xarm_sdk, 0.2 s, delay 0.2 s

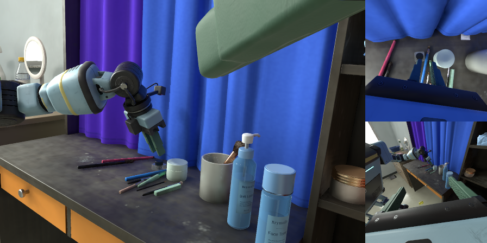R 516 -111 337, -15 95 -27, 98 17 8, 110. L 468 568 71, 39 22 -89, 51 -86 0, 23. Camera 431 -230 328, 12 97 -22, 99 -11 6
right.set_servo_cartesian([516.3, -111.0, 337.3, 162.7, -73.5, 116.7])
right.set_gripper_position(850)
left.set_servo_cartesian([468.5, 568.2, 71.3, 179.7, -26.5, 30.6])
left.set_gripper_position(177)

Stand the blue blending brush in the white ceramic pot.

left.set_servo_cartesian([473.1, 570.3, 69.2, 179.8, -26.5, 30.6])
left.set_gripper_position(166)
